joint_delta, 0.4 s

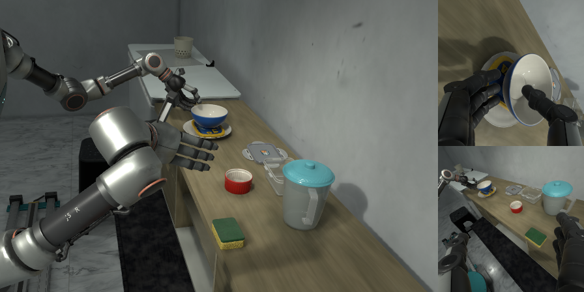R joints 15 56 21 100 -75 82 -121, 525 -414 328, 57 70 -43, 72 -68 -15, 126, tips 0 -75 145, 23 74 147, 0 74 147, -23 74 147. L joints 39 27 2 70 -138 69 -61, 780 403 106, 71 -19 -68, 40 -69 61, 32, tips 0 26 145, 23 -24 147, 0 -24 146, -23 -24 147. Torso joints 698. Base. Camera 340 -1205 717, 30 85 -43, 95 -30 7

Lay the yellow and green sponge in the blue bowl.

R498498501500499500498500 L545524505535506579527499t500500500i500500500m500500500r500499500 T502
